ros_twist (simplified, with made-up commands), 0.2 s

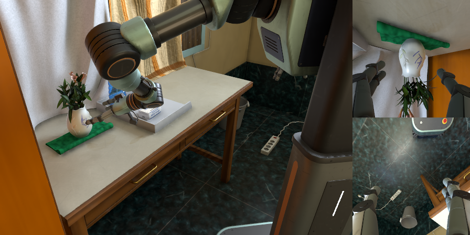R 544 -237 119, 0 0 -100, 0 100 0, 126, tips 0 -75 146, 12 74 147, -12 74 147. L 299 640 111, 36 83 -42, -92 40 -1, 108, tips 0 63 145, 12 -62 147, -12 -62 147. Camera -599 475 588, 86 -12 -50, -13 -99 0

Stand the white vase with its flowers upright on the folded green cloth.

right_twist: {linear: {x: 0.000, y: 0.000, z: 0.000}, angular: {x: 0.00, y: 0.00, z: 0.00}}
right_gripper: {position: 0.126}
right_thumb: {thumb_x: 0.000, thumb_y: 0.000, thumb_z: 0.000}
right_index: {index_x: 0.000, index_y: 0.000, index_z: 0.000}
right_middle: {middle_x: 0.000, middle_y: 0.000, middle_z: 0.000}
left_twist: {linear: {x: -0.026, y: -0.068, z: 0.037}, angular: {x: 0.00, y: 0.00, z: 0.00}}
left_gripper: {position: 0.108}
left_thumb: {thumb_x: 0.000, thumb_y: 0.000, thumb_z: 0.000}
left_index: {index_x: 0.000, index_y: 0.000, index_z: 0.000}
left_middle: {middle_x: 0.000, middle_y: 0.000, middle_z: 0.000}
